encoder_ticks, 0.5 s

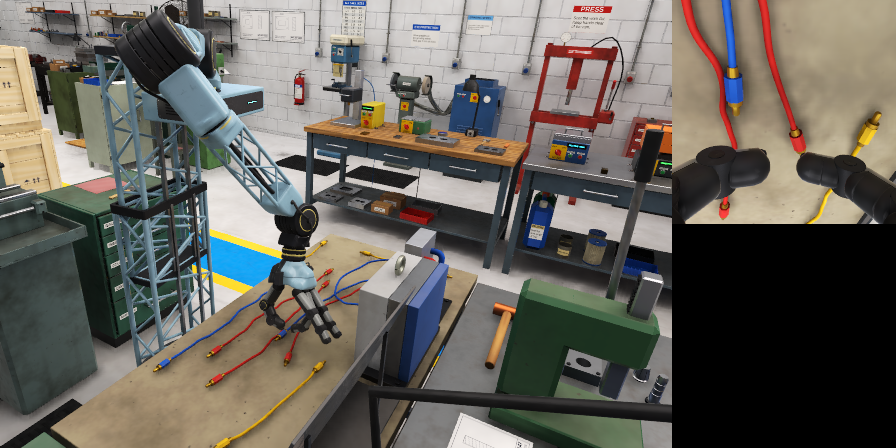R joints 63 83 37 110 -125 52 74, 537 -337 61, 8 -33 -94, 98 -12 13, 19, tips 0 -23 158, 30 121 160, 0 19 160, -30 123 158. Torso joints 876. Base. Camera 925 -1160 746, -29 87 -40, 94 34 5
2763,2994,2465,3301,624,2642,2887,19,0,-23,158,30,121,160,0,19,160,-30,123,158,876,0,0,2048

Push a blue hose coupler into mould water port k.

2727,2994,2484,3365,668,2712,2939,20,0,-23,158,30,125,157,0,20,160,-30,124,157,877,0,0,2048
